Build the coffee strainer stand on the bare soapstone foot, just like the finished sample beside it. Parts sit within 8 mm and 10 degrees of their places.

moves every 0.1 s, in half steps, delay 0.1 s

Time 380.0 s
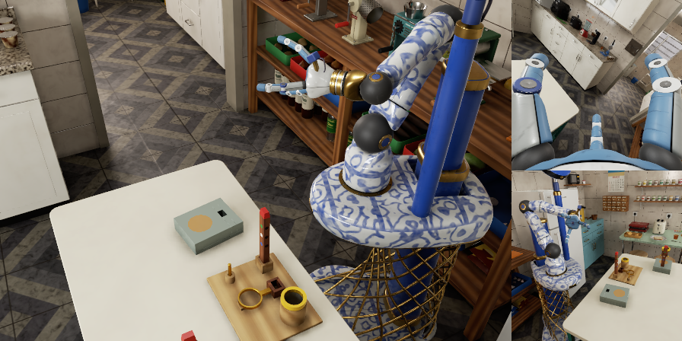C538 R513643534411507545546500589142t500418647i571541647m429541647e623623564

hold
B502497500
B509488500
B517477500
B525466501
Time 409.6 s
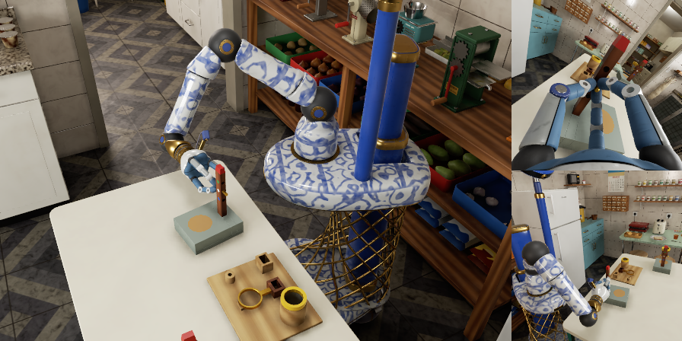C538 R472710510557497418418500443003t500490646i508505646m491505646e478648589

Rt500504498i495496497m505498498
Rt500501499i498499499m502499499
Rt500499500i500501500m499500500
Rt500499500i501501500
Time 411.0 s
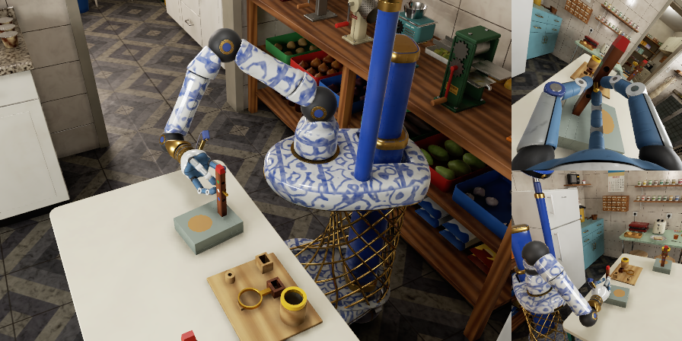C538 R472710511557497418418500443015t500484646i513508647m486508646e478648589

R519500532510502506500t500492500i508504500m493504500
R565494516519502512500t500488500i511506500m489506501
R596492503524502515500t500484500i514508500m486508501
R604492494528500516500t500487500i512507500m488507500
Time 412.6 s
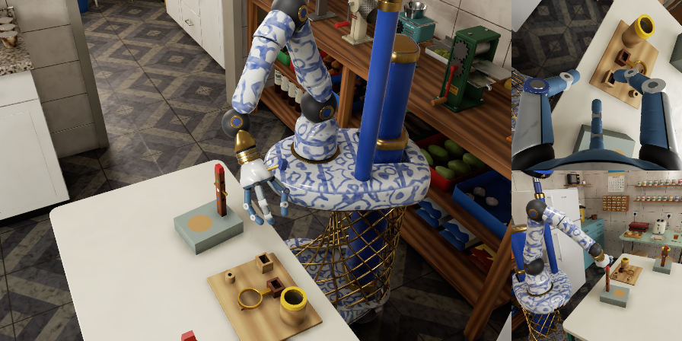C538 R510716480533577445413503451058t500463647i532518647m468519646e522617568

R503512404532504522500
R503516406532504522500
R503524410531504519500
R505530422525504517500
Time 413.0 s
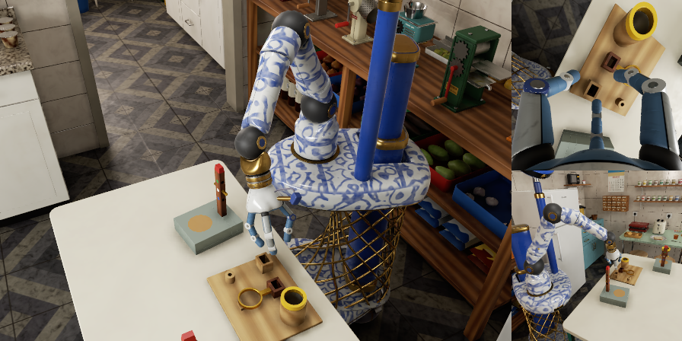C538 R510718460520591465412501453058t500463647i532518647m468519646e522623550

R502534449516504513500
R502534475
R499524491
R499512497502500501500
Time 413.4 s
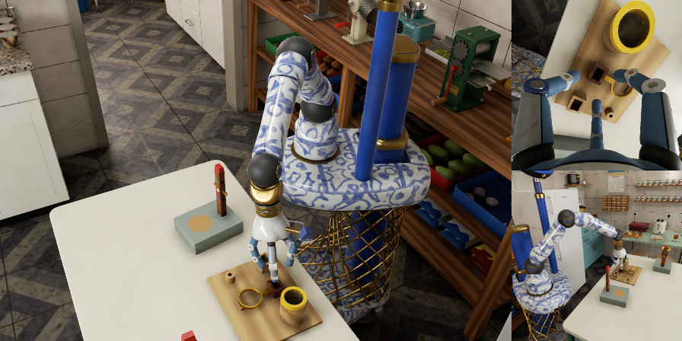C538 R511725449511597477411500455058t500463647i532518647m468519646e524632535

hold
R499500502500500500500
hold
hold
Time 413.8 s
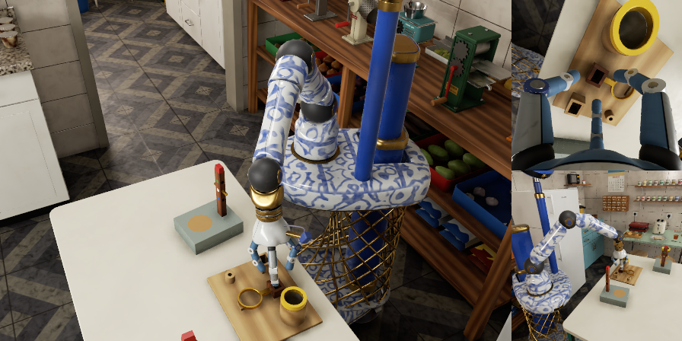C538 R511727448511597477411500455058t500463647i532518647m468519646e524633534

R500514500
R501528498t500502500i498499500m502499500
R502536494502500501500t500503499i495497499m504498499
R505538493t500501500i499499500m501499500
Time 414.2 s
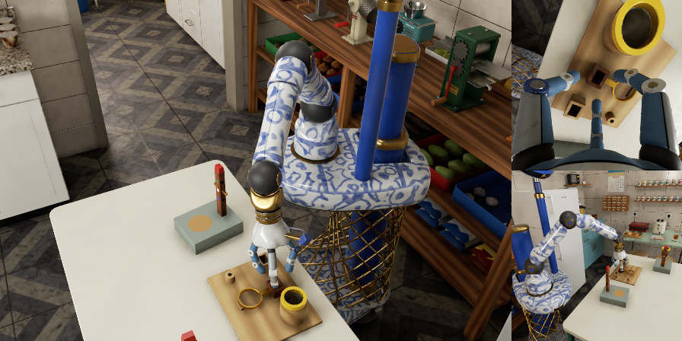C538 R511729448511597477411500455057t500463647i532518647m468518646e524633533

R504534495
R502526496i501501500
R501514498
hold
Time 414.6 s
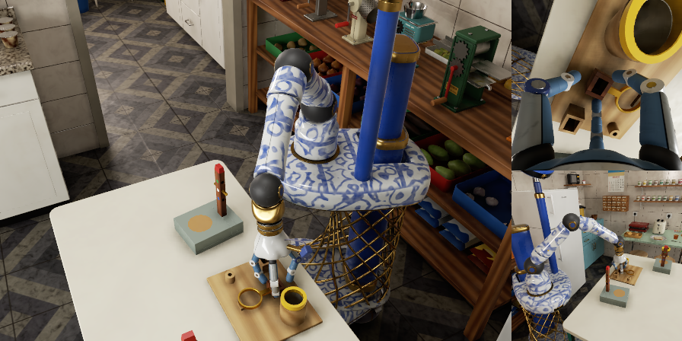C538 R512737447511597478411500455054t500465646i530517647m470517646e523637530

hold
Rt500502500i498499500m501499501
Rt500505500i496498500m503498500
hold
Rt500505500i496498500m504498500
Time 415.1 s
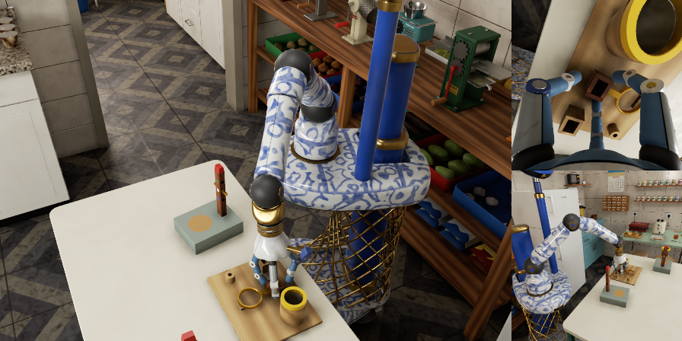C538 R511737447511597478411500455051t500467646i529517646m471517646e523637529

Rt500505500i496498500
Rt500505500i501500500m499501500
Rt500505500i501500500
Rt500505500
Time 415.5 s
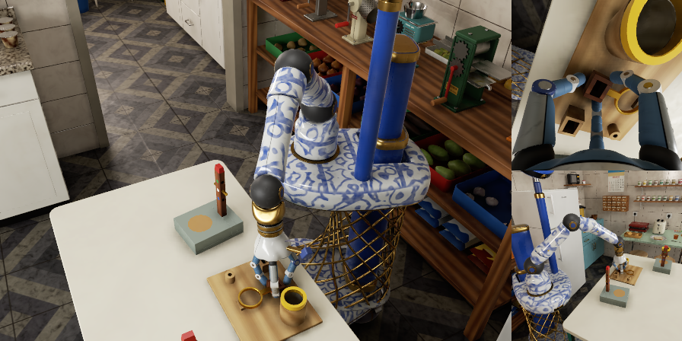C538 R512737447511597478411500455043t500473646i527515647m473516646e523637529

Rt500505500
Rt500505500i499500500
Rt500505500
Rt500502500
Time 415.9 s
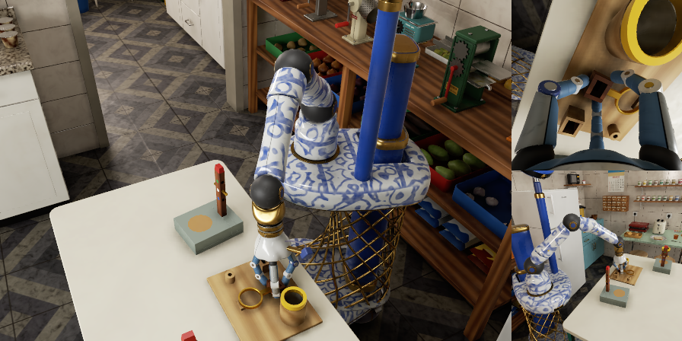C538 R512737447511597478411500455041t500479646i528516647m472516646e523637529

Rt500502499i495497499m503498500
Rt500504498i490495497m508495498
Rt500505497
Rt500506498i491496497m508496498
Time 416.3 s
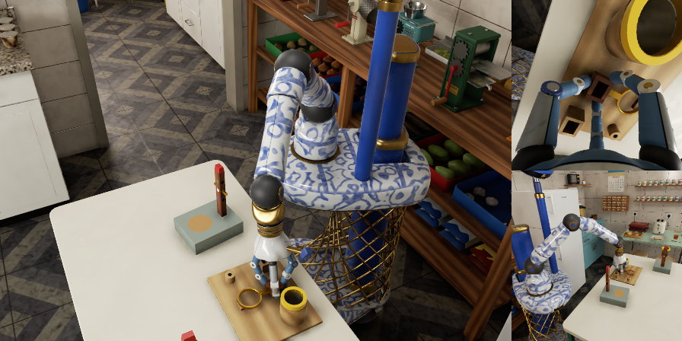C538 R512737447511597478411500455037t500482646i526515647m473515646e523637529

Rt500504499i493497498m506497499
Rt500503499i494498498m505498499
hold
R500496500
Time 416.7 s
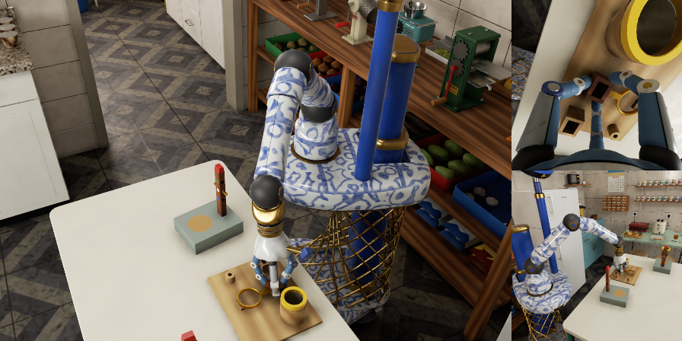C538 R512737447511597478411500455035t500483646i526514646m473515646e523637529

R500480500
R497460501
R494440510
R486426522
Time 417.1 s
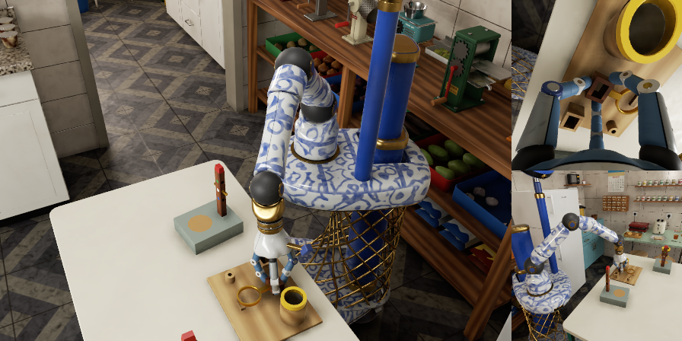C538 R511733447511597478411500455035t500483646i526515646m473515646e524635531

R476420542501498498500i494497498m507497498
R467420558501496498500t500503499i494496498
R463420563500496500500t500504498i493496498m508496497
R462422564500496500500i492496498m509496497
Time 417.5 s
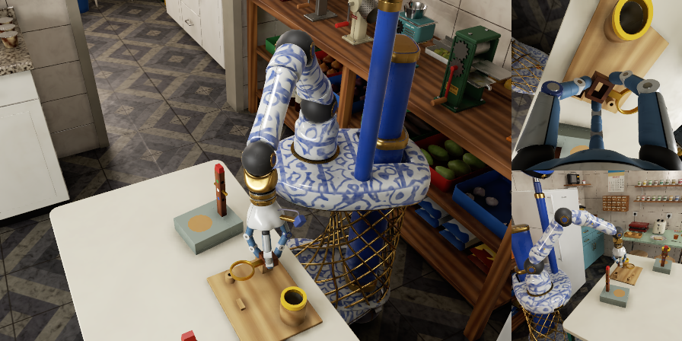C538 R507717455512597478411500454035t500483646i526514646m473515646e524627541

R462422564502496501500
R461424566503496499500
R460428570503494499500
R456434575
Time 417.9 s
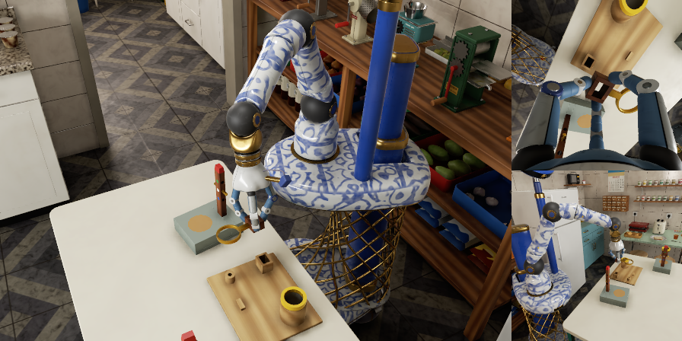C538 R500702467512597478412500452034t500483645i526514646m474514646e526620553

R453442580500494500500
R452452584500494500500
R450460588502494501500
R448468589503494499500
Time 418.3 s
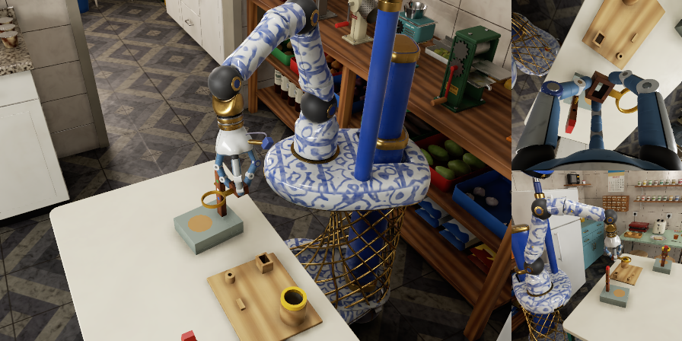C538 R491689483513597478414499448034t500483645i526514647m474514646e528616564

R452474584503494499500
R458480574
R471492553502498501500
R483506530
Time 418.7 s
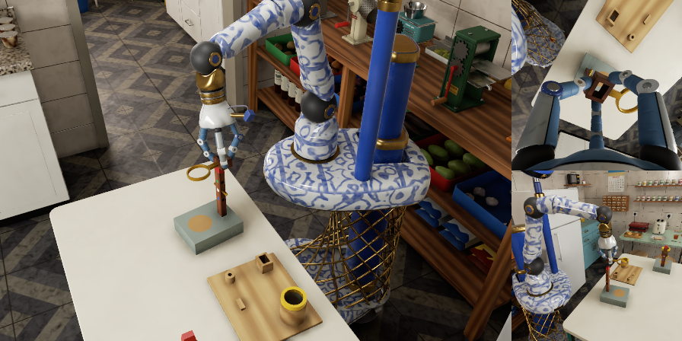C538 R480682503514597478417500445034t500483645i526514647m474514646e530614571

R491510511500498500500
R496506505
hold
R499498502502500501500
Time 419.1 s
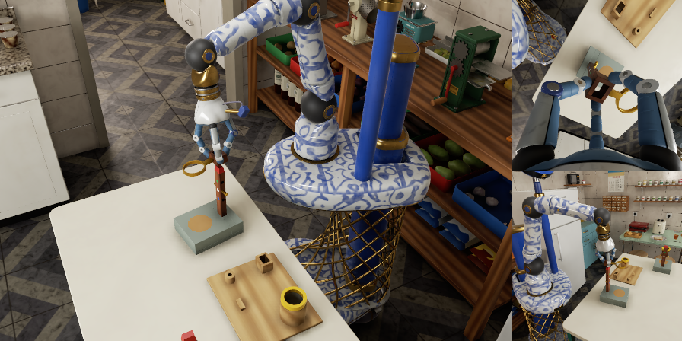C538 R477684507514597479417500444034t500483645i526514647m474514646e530614572

R500498500t500501500i494498498m506499498
hold
R500502500
R504510500502502510500
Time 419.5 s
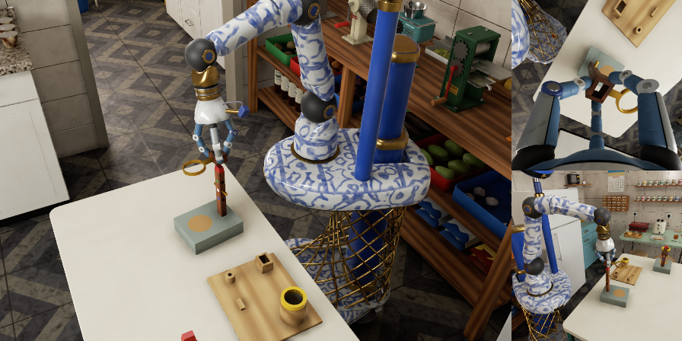C538 R477683507514597479417500444035t500483646i526514647m474514646e530614572

R508518497506504518500
R508520497504504512500m507498498
R503522499t500503499i493498498m508498498
R501528503t500502499i494498498m506498498
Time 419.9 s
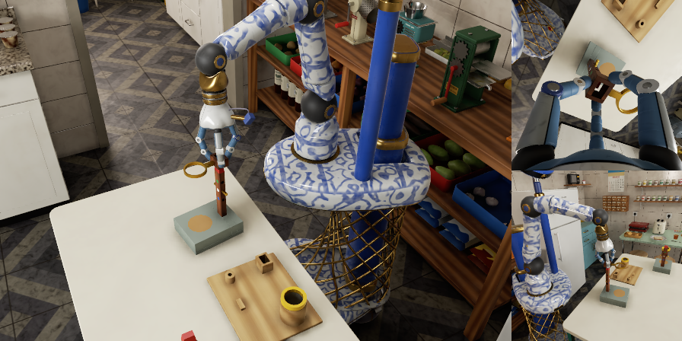C538 R478687506506598482416495445035t500482646i526514646m474515646e533613573

R504536502
R507546503
R507552505
R505548504i493498498m507498498
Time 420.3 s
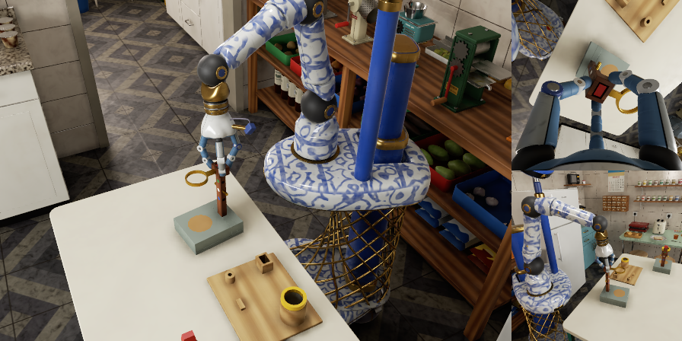C538 R479695507506598482416495446035t500483646i526514646m474514646e532613572

R503540503t500503499m508498498
R500528500i492497497m509497497
R494518498t500502499i493498498m508498498
R493512495i494498498m507498498
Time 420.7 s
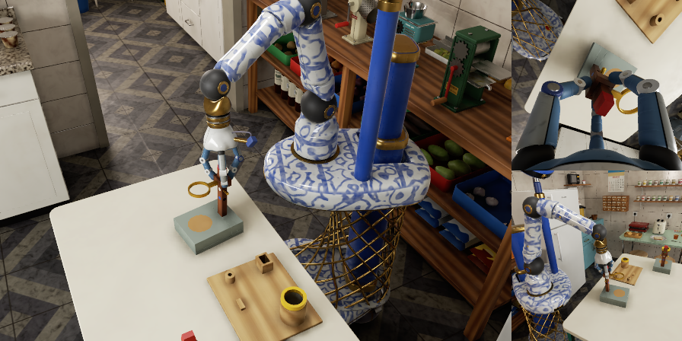C538 R479703507506598482416495446035t500483646i526514646m474515646e531614571

R493510495t500501500
hold
Rm506498498
hold
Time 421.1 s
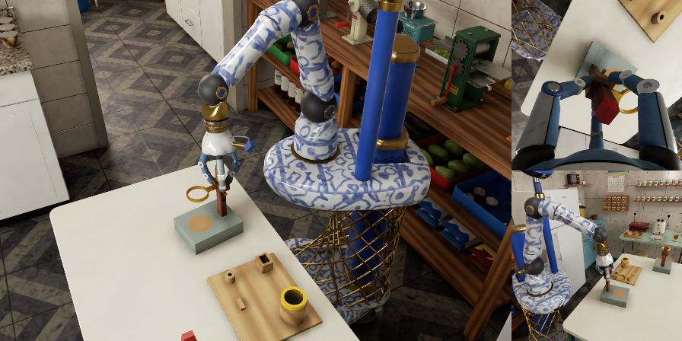C538 R478706506506598482416495446035t500483646i526514646m474515646e529614570

Ri494499499
R500500500i496499499m505499499
Rt500501500i499500500m502500500
Rt500499500i500500499m499500500
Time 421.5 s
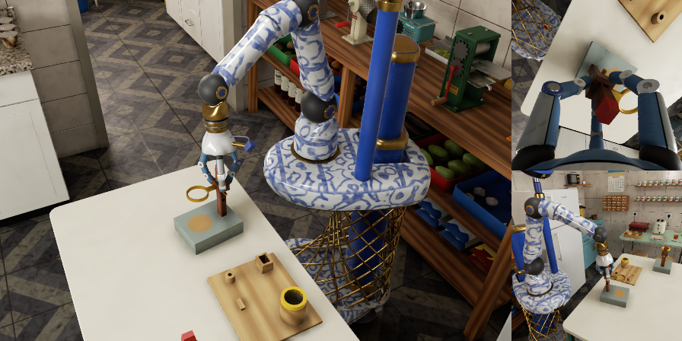C538 R478706506506598482416495446035t500483646i526514647m474515646e529614570

Rt500498500i501500500m499501500
Rt500497500i501501500m498501500
Rt500497500i502501500m498501500
Rt500493500i505503500m495503500
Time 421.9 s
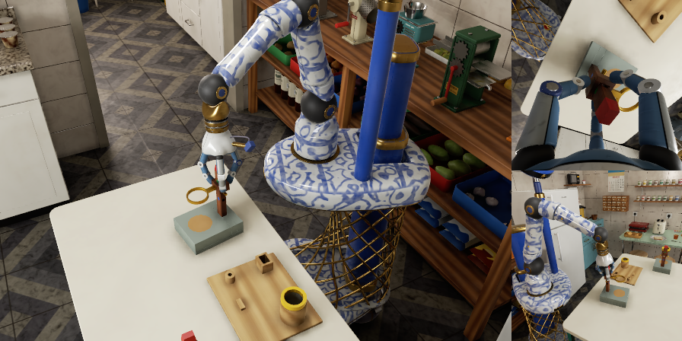C538 R478706506506598482416495446039t500480646i527515647m472516646e529614570

Rt500486500i506504500m493504500
Ri504503500m495503500
Rt500492500i501501500m499501500
Ri498500500m502500500
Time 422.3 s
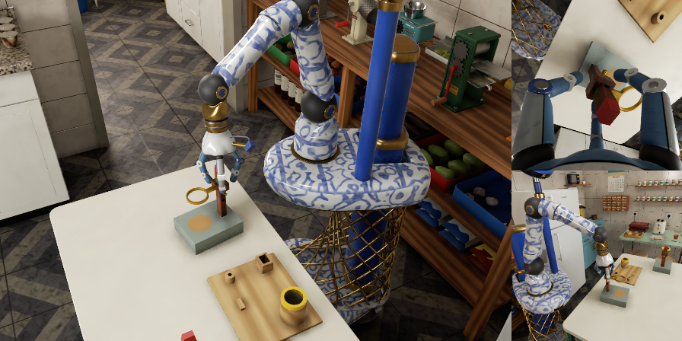C538 R478706506506598482416495446057t500467646i533518647m466519646e529614570

Rm503499500
Rm503498500
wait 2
R500480500t500497500i502501500m499501500
R499458502
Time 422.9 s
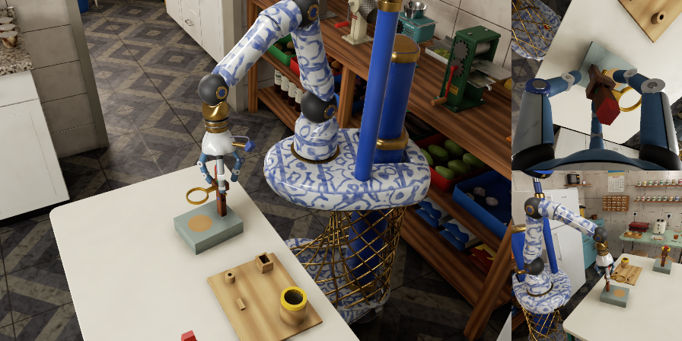C538 R478706506506598482416495446054t500465646i531518647m469517646e529614570

R499434502
R501420498t500497500i502501500m497502500
R506414490497502503500t500492500i507504500m493504500
R516422476491502505500t500487500i511506500m489507500
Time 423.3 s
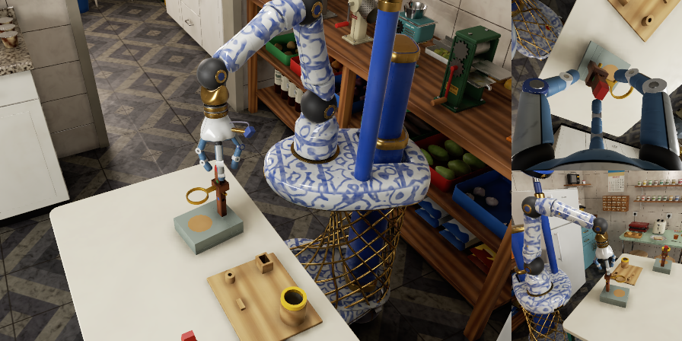C538 R478696507506598481416495446058t500463646i533519647m468518646e532613572

R532454450483504510500t500489500i510506500m490506500
R546490426474508515500t500493500
R555508415469510517500i503502500
R558512414467510517500
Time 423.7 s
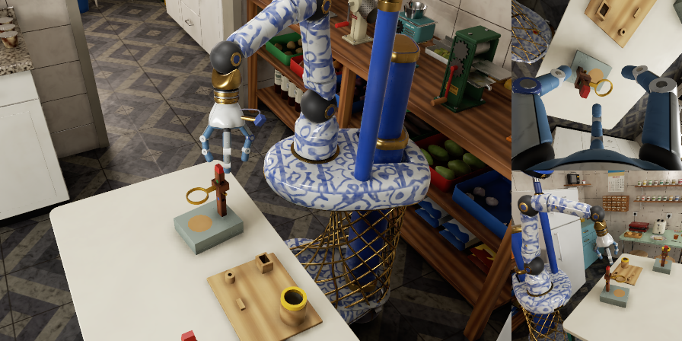C538 R484683496498595470415482450084t500450646i543525647m457525646e538612575

R557516411470508515500
R558520409473508513500
R557526411477508508500
R555532410481506505500
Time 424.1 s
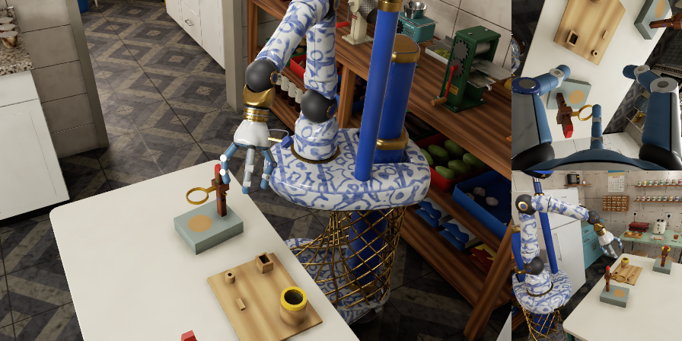C538 R496686477485587452415464462086t500449647i544526647m456526646e543611576

R554538412485506500500
R553544414489506495500
R553548416493504491500
R550552417496504488500
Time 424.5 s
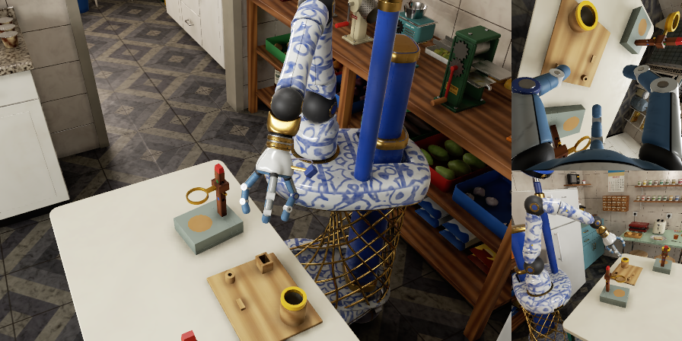C538 R507694459481581445413460470086t500448647i544526647m456526646e538613566

R548554416499504487500
R547554418499504487500e494538417
R540554426499502487500e498538423
R531552437499502491500e496538433
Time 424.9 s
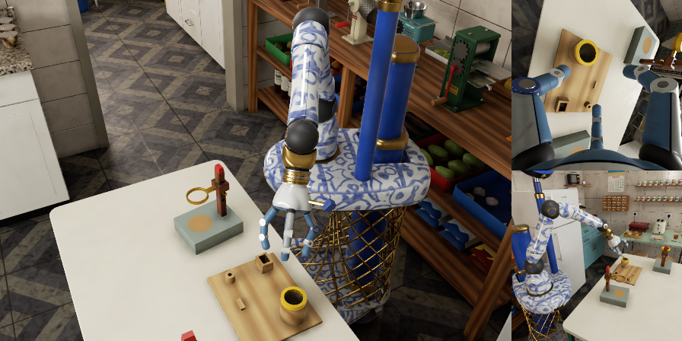C538 R517704441487582445409468474086t500448647i544526647m456526646e535620549

R515544454498502495500e495532450
R505534472499500497500
R501520487
R498508495
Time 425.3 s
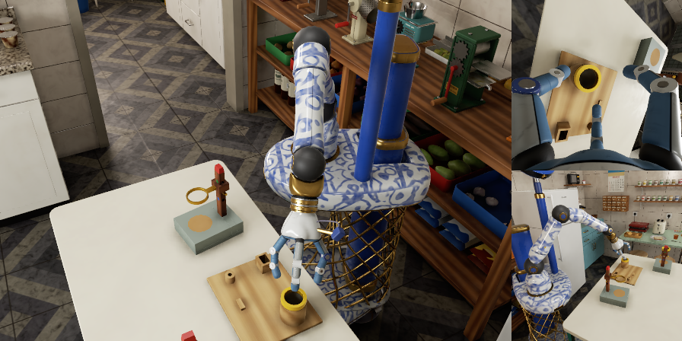C538 R521713431490583445407472475086t500448647i544526647m456526646e534627538

hold
hold
hold
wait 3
R495518491t500502500i498499500m502499500
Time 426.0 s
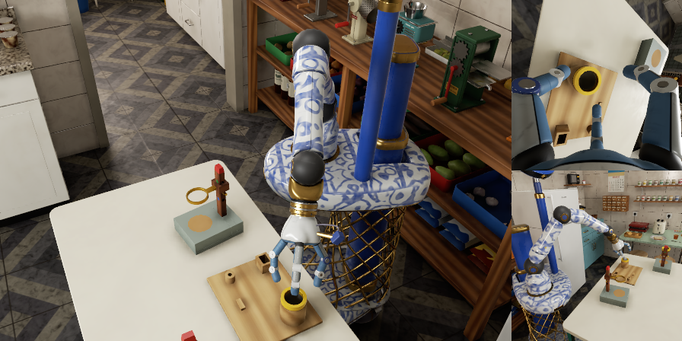C538 R521715430491583445407472474086t500448647i544526647m456526646e534627537

R491538481502502501500t500505500i494496500m507496500
R490544476t500501500i499499500m502499500
R494534478t500505500i494496500m506496500
R498518488t500500501i501501500m498501500
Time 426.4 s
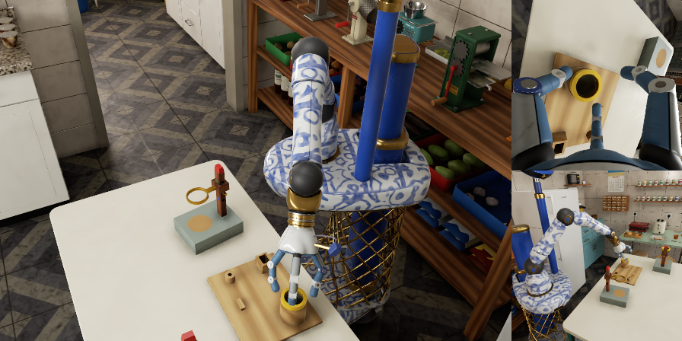C538 R519721426490583446407473475078t500452647i541524647m460523646e533631532

Rt500499500
Rt500498500
R499500502t500503500i497498500m503498500
Rt500510500i492495500m509495500
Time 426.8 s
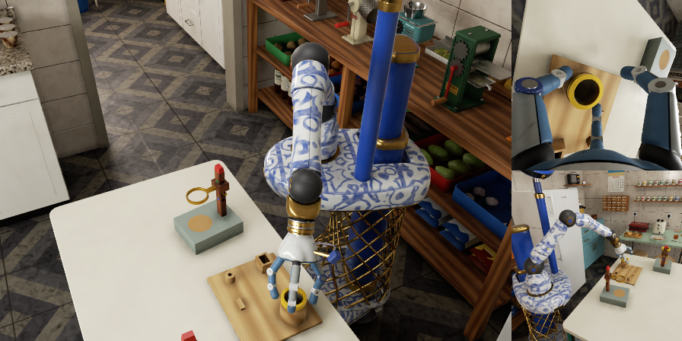C538 R519723425490583446407472475079t500452647i541524647m459524646e533633530

Rt500512500i490494500m510494500
Rt500502500i497498500m502499500
Rt500504499i495497499m505497499
Rt500506498i493496498m507495498
